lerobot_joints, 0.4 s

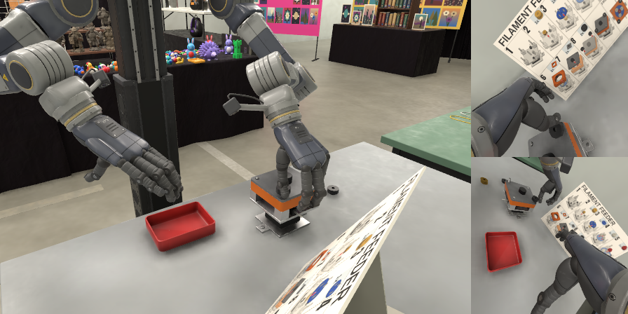R joints 77 59 -88 110 70 -66 -15, 440 -221 166, -1 0 -100, 73 68 0, 96, tips 15 -36 106, 21 130 107, 4 131 108, -13 131 105, -30 124 85. L joints 17 47 -65 84 15 -80 50, 568 41 130, 0 0 -100, -100 0 0, 34, tips 20 -24 124, 24 -72 125, 6 -73 125, -10 -40 66, -21 -39 59. Torso joints 641. Base. Camera 955 -346 472, -75 49 -44, 55 84 0
{"right_j1.pos": 77.2, "right_j2.pos": 58.9, "right_j3.pos": -88.2, "right_j4.pos": 109.7, "right_j5.pos": 70.1, "right_j6.pos": -65.6, "right_j7.pos": -15.0, "right_grip.pos": 100, "right_thumb_x.pos": 14.7, "right_thumb_y.pos": -36.1, "right_thumb_z.pos": 106.1, "right_index_x.pos": 21.1, "right_index_y.pos": 129.5, "right_index_z.pos": 106.7, "right_middle_x.pos": 3.8, "right_middle_y.pos": 130.5, "right_middle_z.pos": 108.1, "right_ring_x.pos": -12.7, "right_ring_y.pos": 130.6, "right_ring_z.pos": 104.8, "right_little_x.pos": -30.4, "right_little_y.pos": 123.8, "right_little_z.pos": 85.0, "left_j1.pos": 16.8, "left_j2.pos": 47.3, "left_j3.pos": -64.7, "left_j4.pos": 83.7, "left_j5.pos": 14.6, "left_j6.pos": -79.7, "left_j7.pos": 50.0, "left_grip.pos": 35, "left_thumb_x.pos": 19.6, "left_thumb_y.pos": -23.8, "left_thumb_z.pos": 124.1, "left_index_x.pos": 24.1, "left_index_y.pos": -72.3, "left_index_z.pos": 125.4, "left_middle_x.pos": 6.2, "left_middle_y.pos": -72.6, "left_middle_z.pos": 125.2, "left_ring_x.pos": -9.9, "left_ring_y.pos": -40.4, "left_ring_z.pos": 65.5, "left_little_x.pos": -21.1, "left_little_y.pos": -38.7, "left_little_z.pos": 59.4, "t1.pos": 641.3, "forward.pos": 0.0, "left.pos": 0.0, "turn_left.pos": 0.0}

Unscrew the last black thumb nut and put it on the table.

{"right_j1.pos": 77.4, "right_j2.pos": 58.9, "right_j3.pos": -88.2, "right_j4.pos": 109.8, "right_j5.pos": 70.2, "right_j6.pos": -65.7, "right_j7.pos": -15.1, "right_grip.pos": 100, "right_thumb_x.pos": 14.7, "right_thumb_y.pos": -36.3, "right_thumb_z.pos": 105.9, "right_index_x.pos": 21.1, "right_index_y.pos": 129.9, "right_index_z.pos": 106.9, "right_middle_x.pos": 3.9, "right_middle_y.pos": 130.2, "right_middle_z.pos": 108.4, "right_ring_x.pos": -12.6, "right_ring_y.pos": 130.9, "right_ring_z.pos": 104.8, "right_little_x.pos": -30.9, "right_little_y.pos": 124.9, "right_little_z.pos": 83.5, "left_j1.pos": 23.1, "left_j2.pos": 44.4, "left_j3.pos": -67.3, "left_j4.pos": 90.2, "left_j5.pos": 13.9, "left_j6.pos": -81.2, "left_j7.pos": 48.5, "left_grip.pos": 37, "left_thumb_x.pos": 13.5, "left_thumb_y.pos": -22.5, "left_thumb_z.pos": 123.9, "left_index_x.pos": 24.0, "left_index_y.pos": -72.4, "left_index_z.pos": 125.4, "left_middle_x.pos": 6.4, "left_middle_y.pos": -72.9, "left_middle_z.pos": 125.1, "left_ring_x.pos": -9.9, "left_ring_y.pos": -40.5, "left_ring_z.pos": 65.7, "left_little_x.pos": -20.7, "left_little_y.pos": -38.7, "left_little_z.pos": 59.4, "t1.pos": 640.8, "forward.pos": -0.1, "left.pos": 0.2, "turn_left.pos": 0.0}
